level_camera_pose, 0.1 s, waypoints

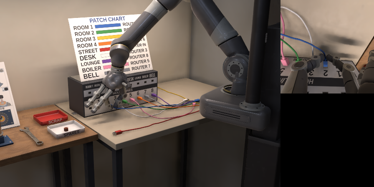R -132 552 1604, -15 98 14, -77 -3 -63, 3, tips 0 -21 176, 30 125 157, 0 6 177, -30 122 160. Base. Camera 604, 0 29 96, 100 0 0
R467638651485598514423497437003t500500500i500500500m500500500r500500500 B500500500

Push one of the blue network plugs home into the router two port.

R466638651484598514423497437002t500503501m500502501r500503497 B500500499
